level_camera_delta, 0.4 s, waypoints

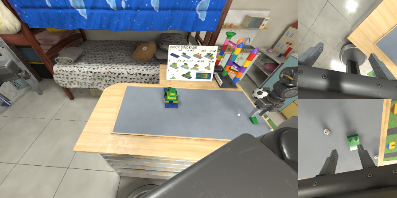R 668 571 422, -1 100 0, 100 1 1, 47. L -469 288 294, 0 100 0, 90 0 44, 110. Base. Head -26 46. Camera 649, 0 72 70, 100 0 0

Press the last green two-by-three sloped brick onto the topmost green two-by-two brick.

R518511496501499499500 L500500500 B500500500
